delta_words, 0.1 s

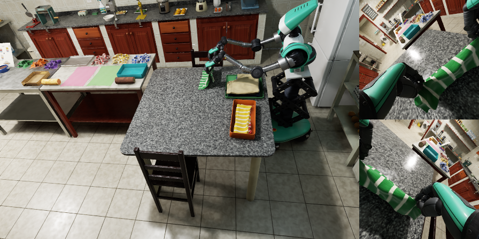R 174 1167 2077, -6 100 1, -99 -6 13, 0, tips 15 53 120, 24 58 126, 3 56 126, -12 50 122, -27 53 109. L 125 1165 1868, -7 100 3, 94 8 -33, 0, tips 16 -48 121, 24 -55 126, 4 -53 125, -13 -48 122, -27 -50 109. Base. Camera 2109, -9 68 73, 99 13 0

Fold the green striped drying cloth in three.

R right 2 up 23 near 1 tipaway 0t506522485i495478490m502488494r500500500l500501500 L right 3 up 22 near 1 tipright 1t504474484i495522490m501510495r500500500l500499500 B500500500
